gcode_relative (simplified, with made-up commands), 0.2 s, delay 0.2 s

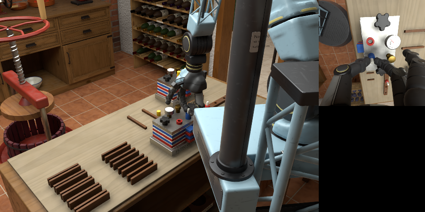R 514 175 167, 7 5 -100, 85 51 8, 6, tips 0 -16 175, 30 93 176, 0 14 178, -30 93 176. Base. Camera -529 393 810, 86 -8 -51, -10 -99 -1

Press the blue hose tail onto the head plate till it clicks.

G91 G1 X0.1 Y0.0 Z0.9 A0.0 B0.0 C0.0 S0.0
M100 (thumb) 0.0 -1.5 0.7
M100 (index) 0.0 4.8 -2.5
M100 (middle) 0.0 2.6 1.5
M100 (ring) 0.0 4.9 -2.0
